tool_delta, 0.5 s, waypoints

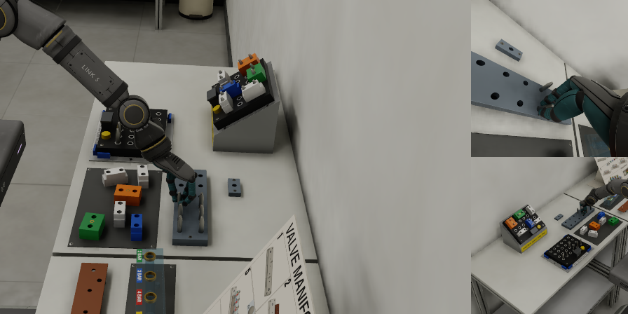R -49 839 1102, 0 100 0, 92 0 -38, 4, tips 12 28 105, 18 44 106, 3 45 105. Base. Camera 880, 4 55 84, 100 -8 0

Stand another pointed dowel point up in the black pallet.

R516492462501501500496t501509498i500495498m500500500 B500500500
